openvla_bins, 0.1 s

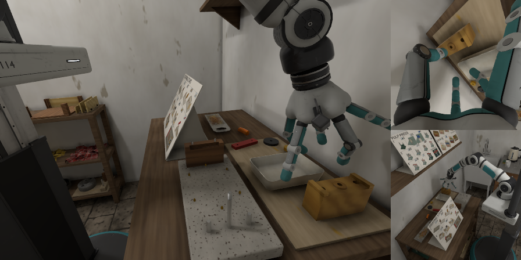R 276 42 376, 41 85 33, -14 -30 94, 64, tips 0 -40 147, 113 -36 129, 24 33 147, -24 32 147, -113 -37 129. Base. Camera 361, -6 -92 -40

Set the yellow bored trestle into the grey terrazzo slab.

135 132 126 129 125 134 104 128 128 128 128 128 128 128 128 128 128 128 128 128 128 128 128 128 128
